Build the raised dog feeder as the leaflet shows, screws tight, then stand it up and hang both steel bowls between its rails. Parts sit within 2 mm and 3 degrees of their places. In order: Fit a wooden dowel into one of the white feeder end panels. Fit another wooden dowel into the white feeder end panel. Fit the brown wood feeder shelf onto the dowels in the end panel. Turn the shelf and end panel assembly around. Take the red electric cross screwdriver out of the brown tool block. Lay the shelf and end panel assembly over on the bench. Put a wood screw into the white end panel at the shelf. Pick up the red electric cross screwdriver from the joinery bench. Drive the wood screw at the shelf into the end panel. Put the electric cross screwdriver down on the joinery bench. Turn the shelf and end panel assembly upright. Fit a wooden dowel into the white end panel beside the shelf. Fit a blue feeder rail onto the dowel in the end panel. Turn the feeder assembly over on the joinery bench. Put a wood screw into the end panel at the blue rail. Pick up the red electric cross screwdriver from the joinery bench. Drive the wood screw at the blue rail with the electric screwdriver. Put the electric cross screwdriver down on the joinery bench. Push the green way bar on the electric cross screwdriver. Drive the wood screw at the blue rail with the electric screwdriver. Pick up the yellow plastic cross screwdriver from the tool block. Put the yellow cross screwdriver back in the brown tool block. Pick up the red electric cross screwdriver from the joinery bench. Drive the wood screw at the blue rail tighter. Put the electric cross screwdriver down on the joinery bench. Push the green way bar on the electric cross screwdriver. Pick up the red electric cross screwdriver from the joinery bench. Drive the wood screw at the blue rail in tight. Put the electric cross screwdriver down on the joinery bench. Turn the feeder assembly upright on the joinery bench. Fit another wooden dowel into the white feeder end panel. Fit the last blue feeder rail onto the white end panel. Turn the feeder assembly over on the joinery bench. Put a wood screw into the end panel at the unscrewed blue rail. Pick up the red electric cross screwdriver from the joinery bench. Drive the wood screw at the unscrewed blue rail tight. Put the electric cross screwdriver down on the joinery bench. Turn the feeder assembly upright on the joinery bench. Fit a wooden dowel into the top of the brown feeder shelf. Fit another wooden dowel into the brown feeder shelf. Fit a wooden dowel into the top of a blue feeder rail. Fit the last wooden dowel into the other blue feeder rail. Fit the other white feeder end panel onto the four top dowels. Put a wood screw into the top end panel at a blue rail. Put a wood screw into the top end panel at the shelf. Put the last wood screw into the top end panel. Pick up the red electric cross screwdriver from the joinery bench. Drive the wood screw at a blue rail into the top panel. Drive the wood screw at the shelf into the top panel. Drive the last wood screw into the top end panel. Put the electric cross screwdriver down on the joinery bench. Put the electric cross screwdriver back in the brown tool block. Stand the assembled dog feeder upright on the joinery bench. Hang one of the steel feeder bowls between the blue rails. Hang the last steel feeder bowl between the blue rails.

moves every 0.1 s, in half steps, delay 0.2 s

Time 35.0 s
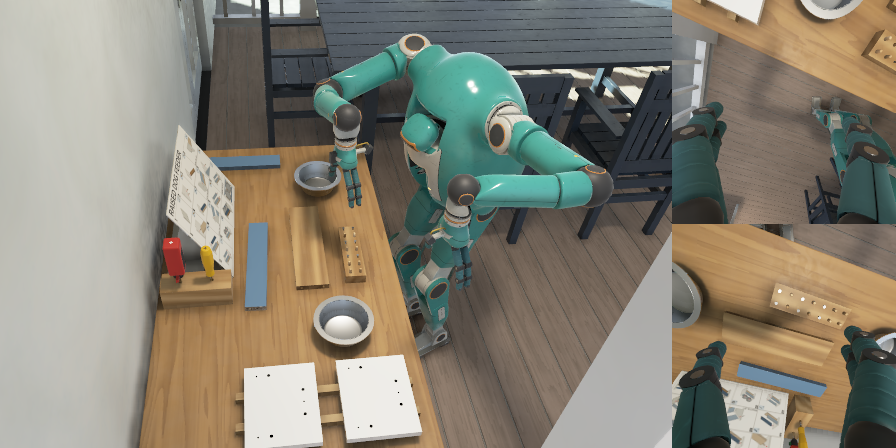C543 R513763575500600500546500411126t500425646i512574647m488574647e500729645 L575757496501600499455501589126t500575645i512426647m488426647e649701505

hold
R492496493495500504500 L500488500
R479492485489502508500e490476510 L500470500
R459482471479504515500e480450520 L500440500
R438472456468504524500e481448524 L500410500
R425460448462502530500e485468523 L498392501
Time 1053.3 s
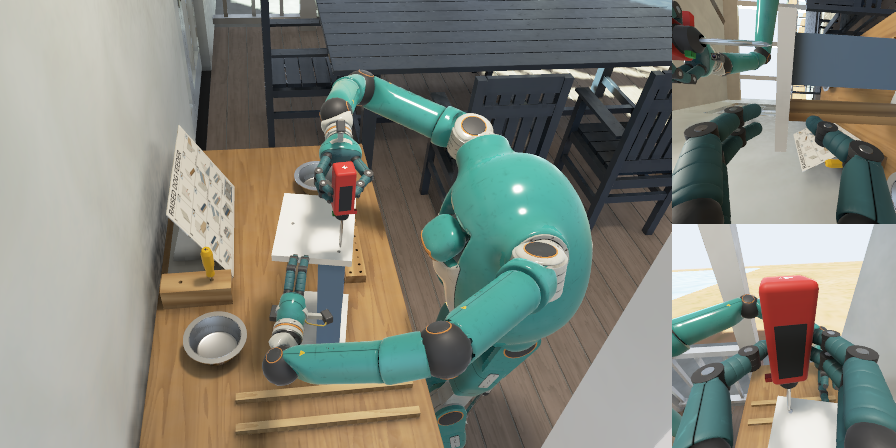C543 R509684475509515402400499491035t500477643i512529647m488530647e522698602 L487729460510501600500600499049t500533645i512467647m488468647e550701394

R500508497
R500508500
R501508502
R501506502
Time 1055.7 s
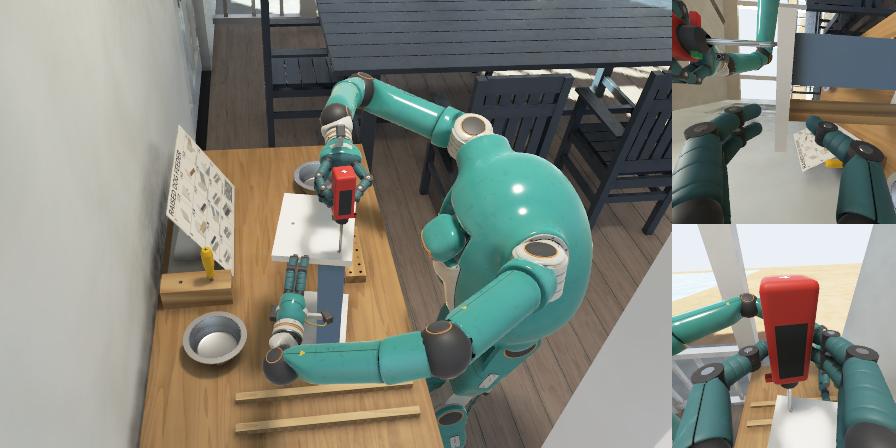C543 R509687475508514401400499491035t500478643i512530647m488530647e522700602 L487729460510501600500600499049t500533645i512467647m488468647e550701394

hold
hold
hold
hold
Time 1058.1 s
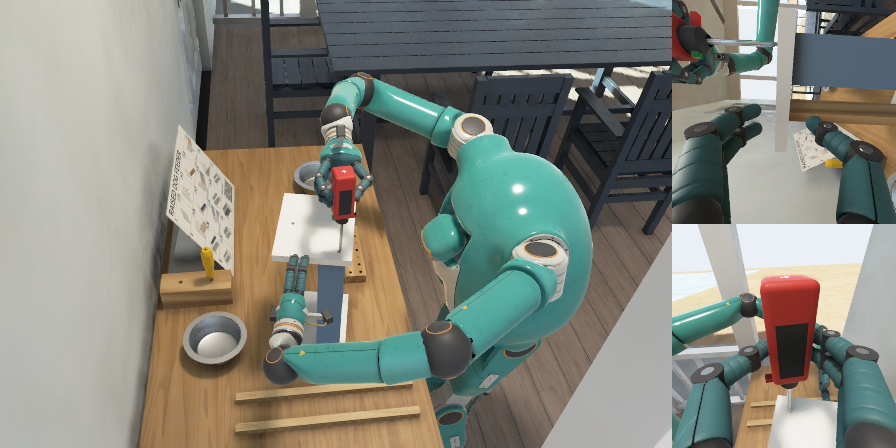C543 R509687475508514401400499491035t500478642i512530648m488530647e522700602 L487729460510501600500600499049t500533645i512467647m488468647e550701394

hold
hold
hold
hold
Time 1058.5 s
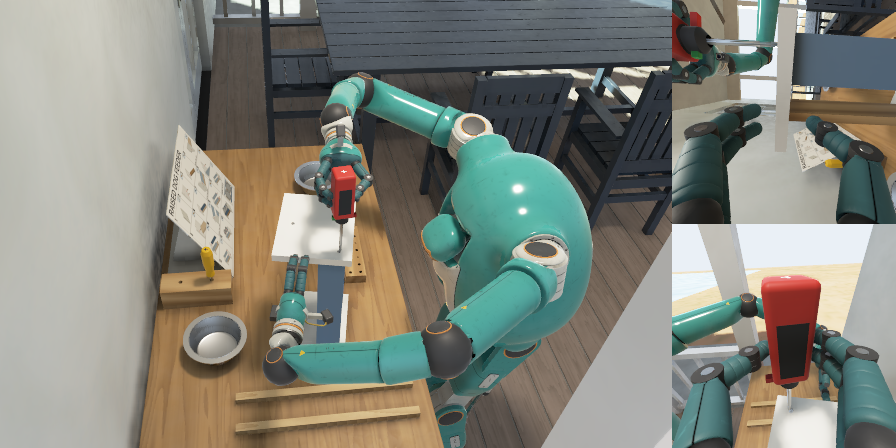C543 R509687475508514401400499491035t500479642i512530648m488531647e522700602 L487729460510501600500600499049t500533645i512467647m488468647e550701394

hold
hold
hold
hold
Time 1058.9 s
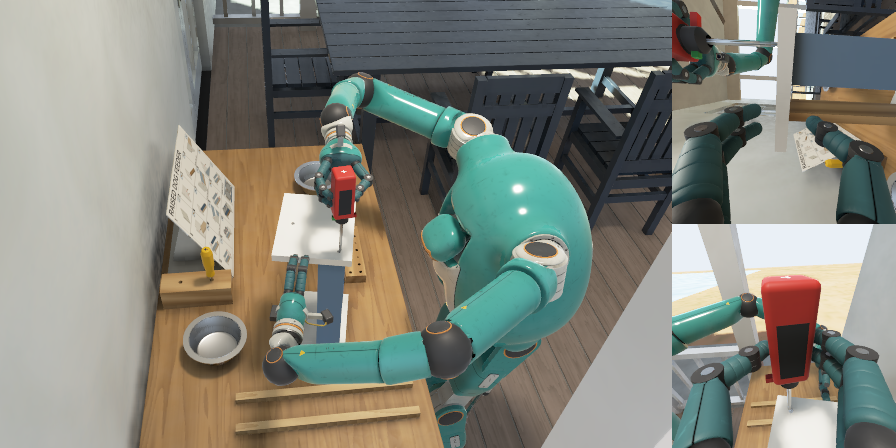C543 R509687475508514401400499491035t500479642i512530648m488531647e522700602 L487729460510501600500600499049t500533645i512467647m488468647e550701394

R500504500
R500502500
R497498500
R497494500
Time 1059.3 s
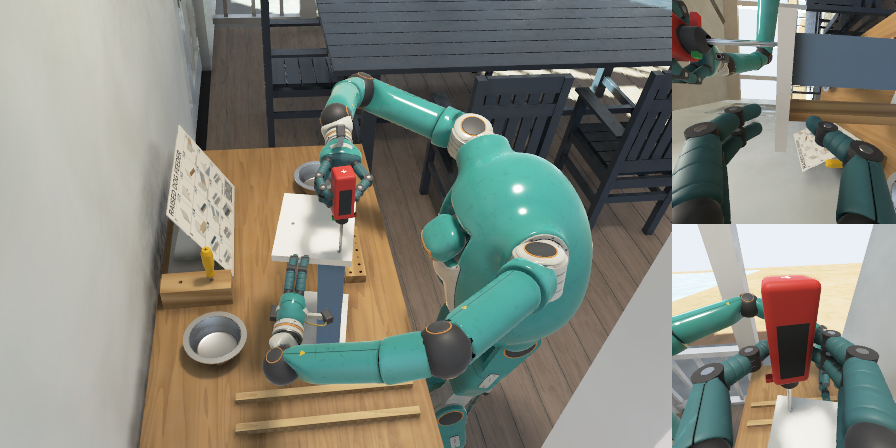C543 R509687475508514401400499491035t500479642i512530648m488531647e522700602 L487729460510501600500600499049t500533645i512467647m488468647e550701394

R497494500
R497494500
hold
hold
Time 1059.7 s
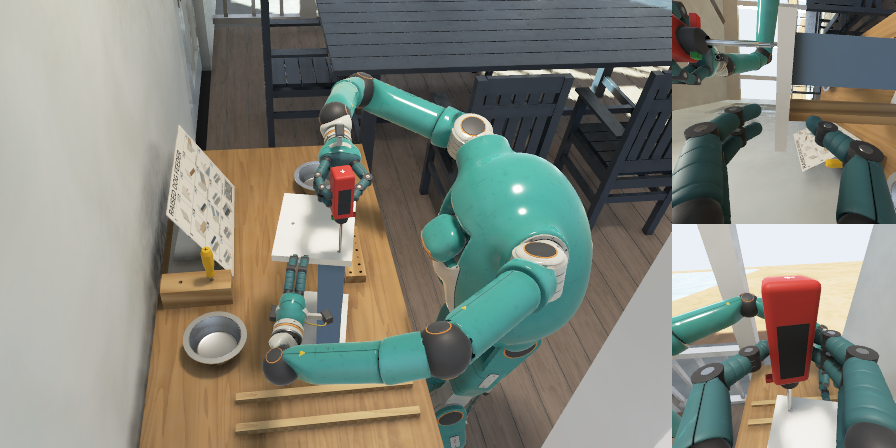C543 R509686475509515402400499491035t500479642i512530648m488531647e521700602 L487729460510501600500600499049t500533645i512467647m488468647e550701393

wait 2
R499500498
hold
R498502497
R499504498
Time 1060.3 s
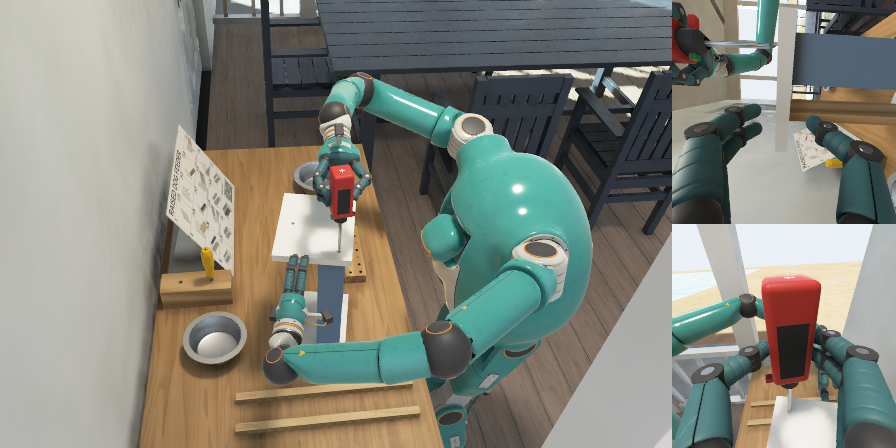C543 R509686474509515401400499491035t500479642i512530648m488531647e521700602 L487729460510501600500600499049t500533645i512467647m488468647e550701393

R500508500
R500508500
R500508500
hold
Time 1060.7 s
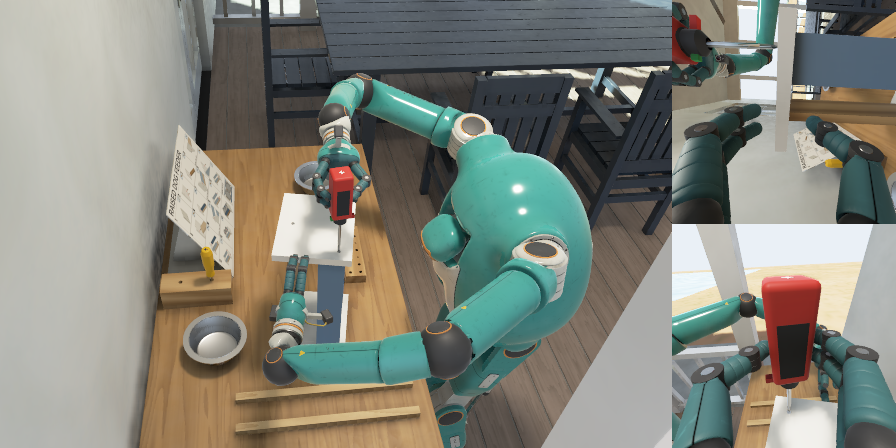C543 R508687474509515401400499491035t500479642i512530648m488531647e521700601 L487729460510501600500600499049t500533645i512467647m488468647e550701394

R500504500
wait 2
R497508500
R497512500
R500520500
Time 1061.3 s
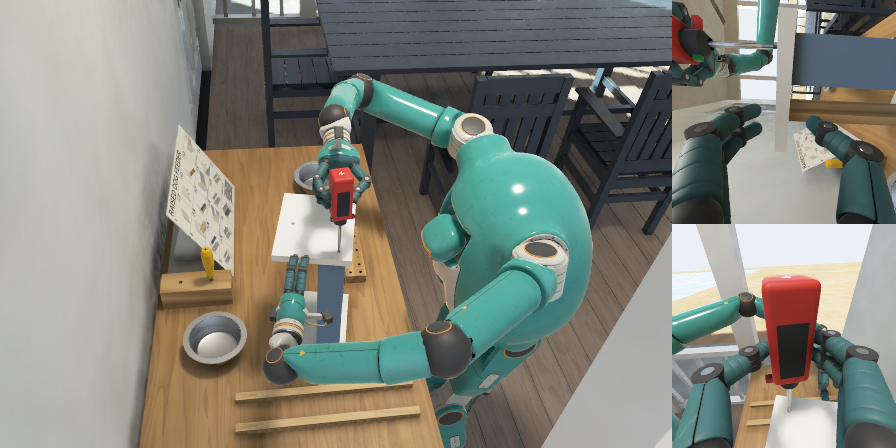C543 R508687474508514401400499491035t500479642i512531648m488531647e521701602 L487729460510501600500600499049t500533645i512467647m488468647e550701394

R500526500
R499528498i500464487m500465488
R498528497t500529487i500462485m500463485
R496530498
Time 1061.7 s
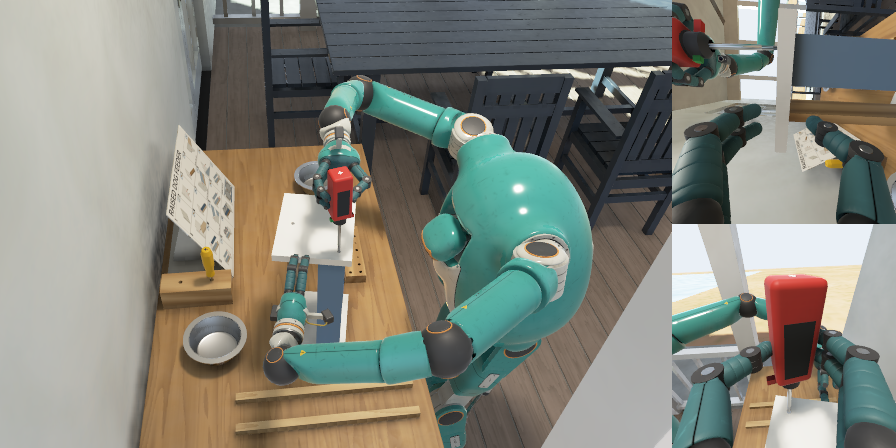C543 R509688475509513401400498491034t500482640i512533649m488533649e521702602 L487729460510501600500600499049t500533645i512467647m488468647e550701394

R496530498
hold
hold
R496532498
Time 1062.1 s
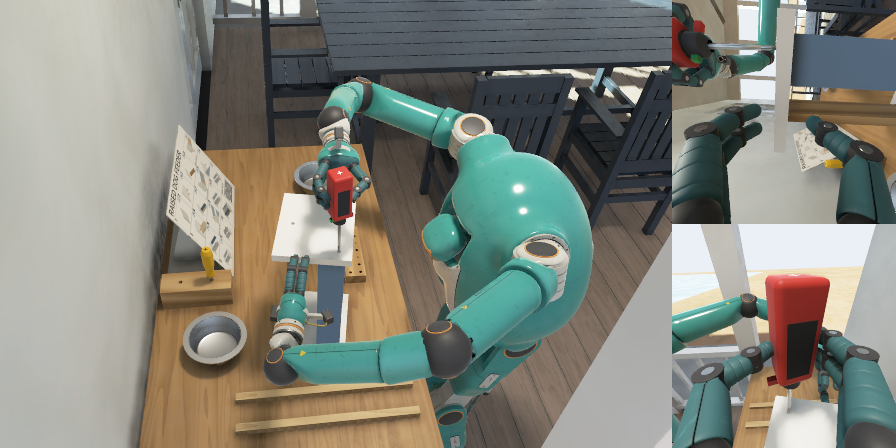C543 R509688474510513401401498490034t500482640i512534649m488534649e521703601 L487729460510501600500600499049t500533645i512467647m488468647e550701394

hold
R498532497506504498500
hold
hold
hold
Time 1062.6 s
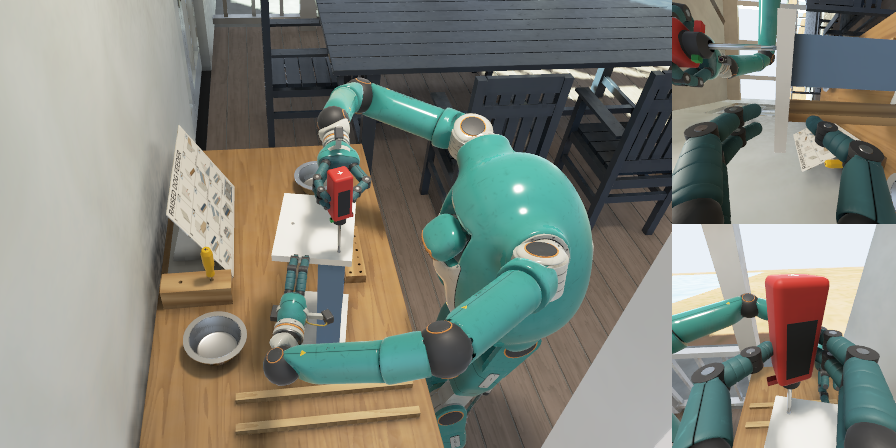C543 R509688474510512401401498490034t500482640i512534649m488534649e521704601 L487729460510501600500600499049t500533645i512467647m488468647e550701394

hold
hold
hold
hold
hold
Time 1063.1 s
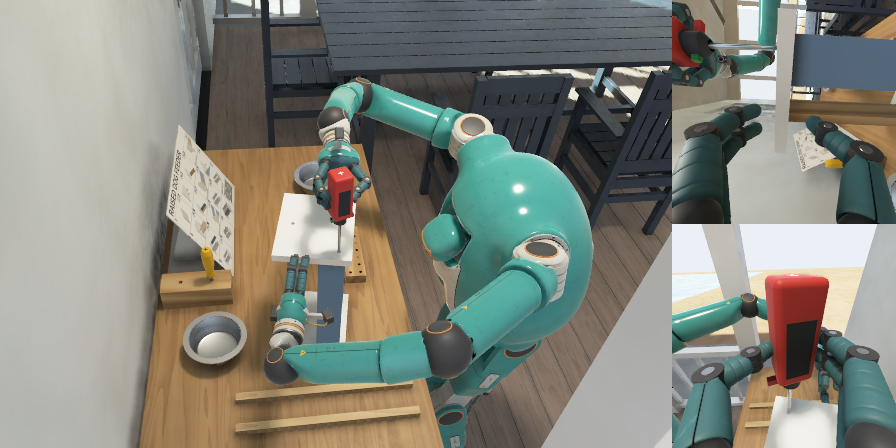C543 R509688474510512401401498489034t500482640i512533649m488533649e520704601 L487729460510501600500600499049t500533645i512467647m488468647e550701394

hold
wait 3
R494524499
R494516499
R493500498
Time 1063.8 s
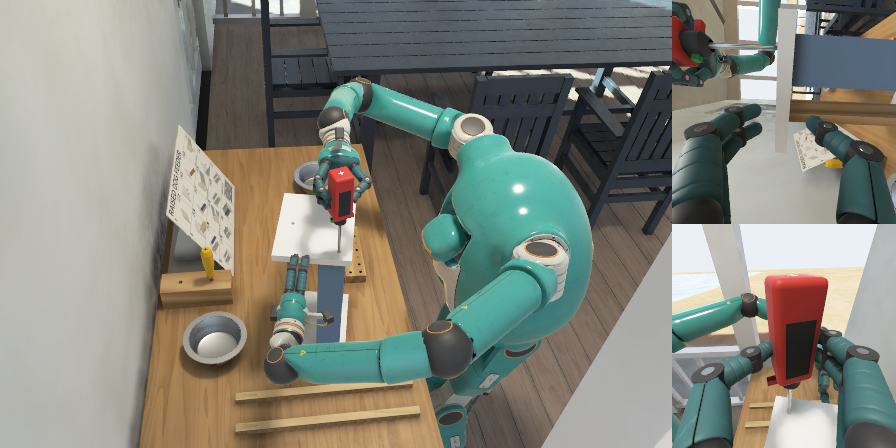C543 R509688474510513401401497489034t500482640i512533649m488533649e520704601 L487729460510501600500600499049t500533645i512467647m488468647e550701394

R496482498
R499466498
R500458500t500535482i500468488m500468489e506464498
R500466500
